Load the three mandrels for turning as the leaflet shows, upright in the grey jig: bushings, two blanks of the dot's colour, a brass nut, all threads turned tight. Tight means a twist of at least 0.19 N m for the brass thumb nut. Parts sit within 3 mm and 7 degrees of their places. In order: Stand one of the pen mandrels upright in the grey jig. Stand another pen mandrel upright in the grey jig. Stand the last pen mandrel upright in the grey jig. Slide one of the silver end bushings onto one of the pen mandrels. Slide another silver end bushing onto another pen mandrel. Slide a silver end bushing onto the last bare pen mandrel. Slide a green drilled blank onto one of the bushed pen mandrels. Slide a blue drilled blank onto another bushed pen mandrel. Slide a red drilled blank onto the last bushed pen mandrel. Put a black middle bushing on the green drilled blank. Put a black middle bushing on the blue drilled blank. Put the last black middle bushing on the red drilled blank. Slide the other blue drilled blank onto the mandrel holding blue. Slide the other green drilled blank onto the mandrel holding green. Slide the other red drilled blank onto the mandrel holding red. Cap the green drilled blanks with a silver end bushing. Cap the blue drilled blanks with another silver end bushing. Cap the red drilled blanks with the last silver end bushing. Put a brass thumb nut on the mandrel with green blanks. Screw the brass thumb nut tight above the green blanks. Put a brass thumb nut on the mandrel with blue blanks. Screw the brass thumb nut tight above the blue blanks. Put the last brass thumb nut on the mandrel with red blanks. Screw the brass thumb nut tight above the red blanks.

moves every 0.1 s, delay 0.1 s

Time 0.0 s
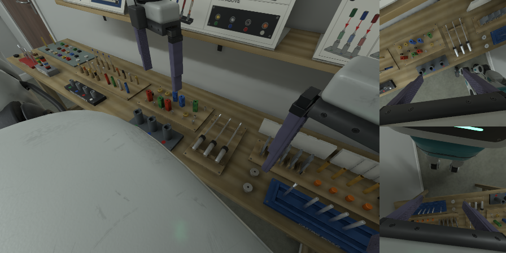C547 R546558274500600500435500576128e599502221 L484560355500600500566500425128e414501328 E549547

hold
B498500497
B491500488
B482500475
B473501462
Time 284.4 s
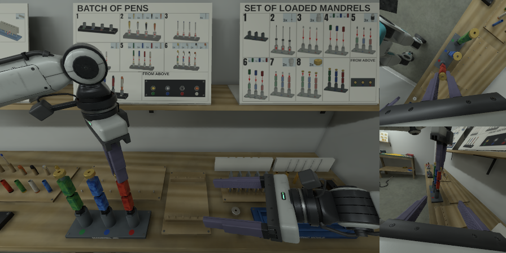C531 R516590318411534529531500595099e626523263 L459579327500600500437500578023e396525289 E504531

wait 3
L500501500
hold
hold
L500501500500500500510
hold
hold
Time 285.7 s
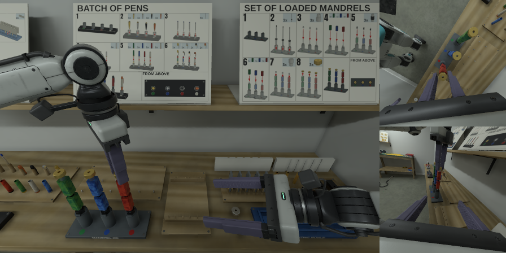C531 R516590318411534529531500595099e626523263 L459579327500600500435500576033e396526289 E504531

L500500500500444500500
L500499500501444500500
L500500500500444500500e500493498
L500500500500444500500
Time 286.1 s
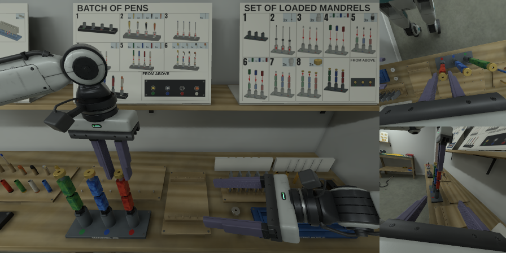C531 R516590318411534529531500595099e626522263 L459579327500600500400500495033e396524289 E504531

L500500500500444500500
L500500500500444500500
L500500500500443500500e500493498
L500500500500443500500
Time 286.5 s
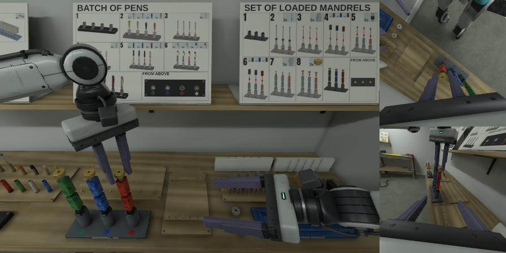C531 R516590318411534529531500595099e626522263 L459579327500600500438500422033e396522288 E504531

L500500500500444500500
L500500500500444500500e501493498
L500500500500444500500
L500499500500444500500
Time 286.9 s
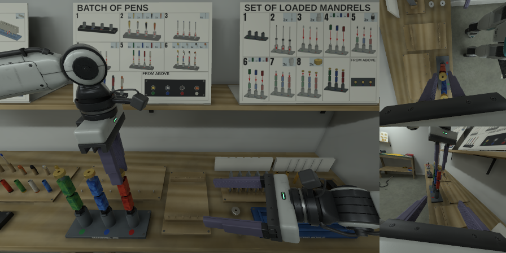C531 R516590318411534529531500595099e626522263 L459579327500600500518500402033e396519287 E504531

L500500500500444500500e501492498
L500500500500444500500
L500500500500444500500
L500500500500443499500
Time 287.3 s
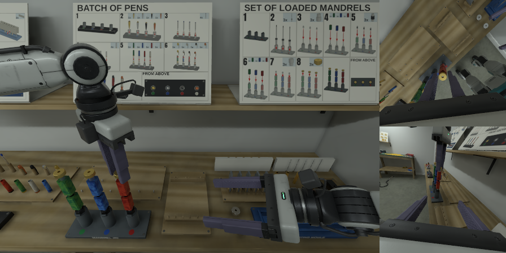C531 R516590318411534529531500595099e626522263 L459579327500600500586501448033e396516286 E504531

L500500500500443499500e501492497
L500500500500444500500
L500500500500444500500
L500500500500444499500e501493498
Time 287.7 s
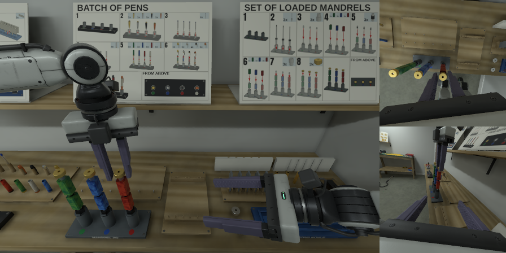C531 R516589318411534529531500595099e626522263 L459579327500600500598500520033e396513286 E504531

L500500500500444499500
L500500500500444500500
L500500500500444500500e503491497
L500500500500456500479
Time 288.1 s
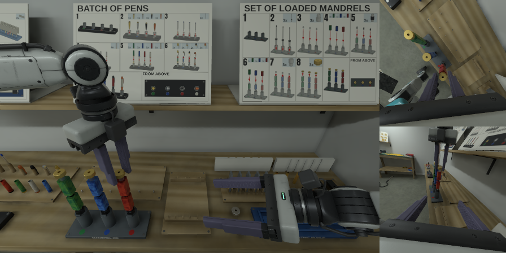C531 R516590318411534529531500595099e626523263 L459579327500600500540500592033e397511285 E504531

L500500499500479500500
L500500500
hold
L500500500500500500500
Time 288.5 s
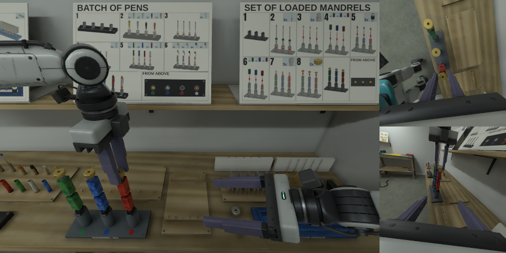C531 R516590318411534529531500595099e626522263 L459579327500600500512500599031e398508284 E504531

hold
L500500500500513500500
L500500500500535500500
L500500500500551500500e498506502
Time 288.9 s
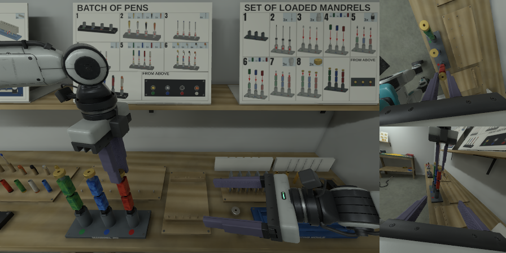C531 R516590318411534529531500595099e626522263 L459579327500600500526500597024e397509284 E504531

L500500500499556500500
L500500500500556500500
L500500500500556500500e499507502
L500500500500556500500
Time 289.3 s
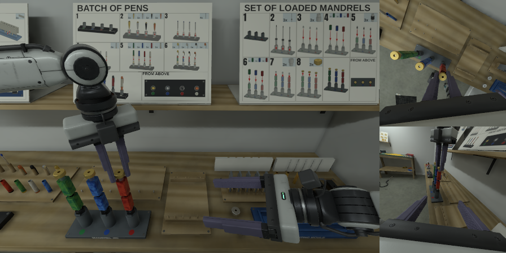C531 R516590318411534529531500595099e626522263 L459579327500600500589500545024e396513285 E504531

L500500500500556500500
L500500500500557500500e500505502
L500500500500557500500
L500500500500556500500
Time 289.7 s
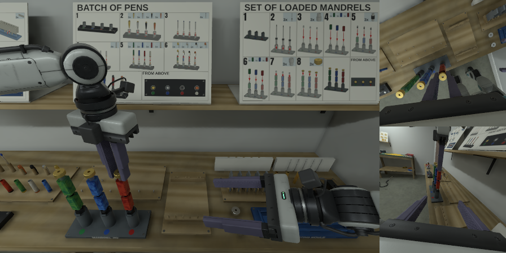C531 R516589318411534529531500595099e626522263 L459579327500600500593500463024e396515286 E504531

L500500500500556500500e500505502
L500500500500556500500
L500500500500556500500
L500500500500557500500e500505502
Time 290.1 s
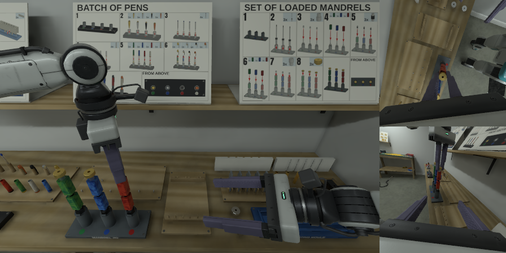C531 R516589318411534529531500595099e626522263 L459579327500600500534500406024e396518287 E504531

L500500500500557500500
L500500500500556500500
L500500500500556500500e500504501
L500500500501557500500
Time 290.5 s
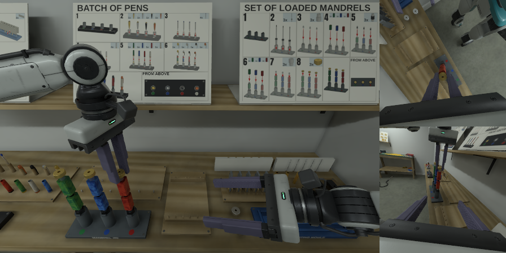C531 R516590318411534529531500595099e626522263 L459579327500600499452500412024e396521288 E504531

L500500499501558500500
L500500500500557500500e501504502
L500500500500558500500
L501500500500559500500
